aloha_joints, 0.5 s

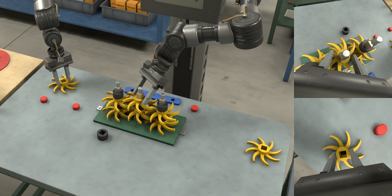R joints 94 61 -122 105 -52 -2 -107, 467 -413 878, 9 15 -98, 85 -53 0, 41. L joints 91 14 -106 107 -50 -34 -43, 558 -13 976, 50 -37 -79, -60 -80 0, 57. Torso joints 791. Base. Camera 1608 386 1932, -72 -25 -65, -34 94 1
[1.585, 0.239, -1.846, 1.869, -0.877, -0.598, -0.743, 0.52, 1.635, 1.066, -2.133, 1.826, -0.901, -0.042, -1.861, 0.37, 0.791, 0.000, 0.000, 0.000]

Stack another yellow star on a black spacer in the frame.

[1.734, 0.340, -1.795, 1.970, -0.980, -0.445, -0.660, 0.52, 1.767, 0.958, -2.060, 1.916, -1.056, 0.035, -1.750, 0.28, 0.791, 0.000, 0.000, 0.000]
